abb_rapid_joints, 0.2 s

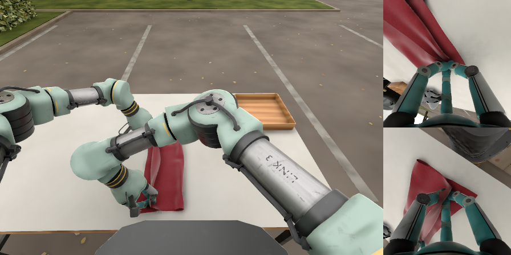R joints 88 -23 -110 80 132 -112 49, 338 130 846, 1 -37 -93, 0 93 -37, 0, tips 0 -7 148, 0 8 147, -8 1 149. L joints 87 31 -109 69 -83 67 100, 600 157 845, 0 -38 -93, -1 93 -38, 0, tips 0 8 148, 4 -2 145, -5 -6 149. Torso joints 360. Base. Head 0 45. Camera 108 3 1397, 70 0 -71, 0 -100 0
T_ROB_R: MoveAbsJ [87.6,-23.3,-110.2,80.2,132.0,-112.1,49.5], vmax, fine, tool0;
T_ROB_R: g_MoveTo 0.0;
T_ROB_R: Set_thumb [0.0,-6.6,147.6];
T_ROB_R: Set_index [-0.1,7.9,147.2];
T_ROB_R: Set_middle [-8.4,1.2,148.9];
T_ROB_L: MoveAbsJ [87.5,30.8,-109.3,68.9,-82.7,67.5,100.3], vmax, fine, tool0;
T_ROB_L: g_MoveTo 0.0;
T_ROB_L: Set_thumb [0.0,7.9,147.9];
T_ROB_L: Set_index [3.7,-1.9,145.2];
T_ROB_L: Set_middle [-5.4,-5.7,148.5];
Set_torso [360.1];
Set_base [0.0,0.0,0.0];
Set_head [0.1,44.9];

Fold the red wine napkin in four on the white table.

T_ROB_R: MoveAbsJ [87.6,-23.1,-110.3,80.3,131.9,-112.0,49.5], vmax, fine, tool0;
T_ROB_R: g_MoveTo 8.4;
T_ROB_R: Set_thumb [0.0,8.0,139.8];
T_ROB_R: Set_index [-12.8,-7.6,136.0];
T_ROB_R: Set_middle [12.0,-6.7,136.6];
T_ROB_L: MoveAbsJ [87.5,30.6,-109.3,68.8,-82.7,67.5,100.4], vmax, fine, tool0;
T_ROB_L: g_MoveTo 12.1;
T_ROB_L: Set_thumb [0.0,-10.0,138.2];
T_ROB_L: Set_index [-12.9,7.4,133.6];
T_ROB_L: Set_middle [15.4,8.1,133.2];
Set_base [0.0,-0.1,0.0];
Set_head [0.2,44.9];
